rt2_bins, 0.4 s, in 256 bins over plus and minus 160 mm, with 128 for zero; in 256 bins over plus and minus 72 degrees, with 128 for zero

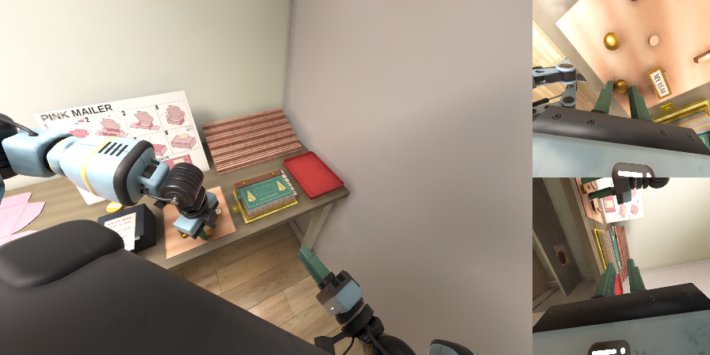R 373 4 90, 56 83 -1, -1 1 100, 22. L 361 280 27, 1 0 -100, 100 3 1, 29. Base. Head 22 47. Camera 200 30 515, 63 25 -73, 37 -93 0

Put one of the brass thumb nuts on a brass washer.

0 128 128 128 128 128 128 205 128 128 120 128 128 128 188 128 128 128 128 128
